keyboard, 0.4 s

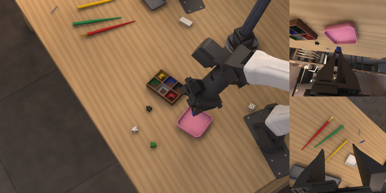R -239 1120 1005, -38 90 -19, -91 -33 26, 75. L 54 1185 604, -61 76 -22, 35 1 -94, 9. Camera 1250, -6 87 48, 100 7 0

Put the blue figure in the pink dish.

L> d1 f6 s1 x9
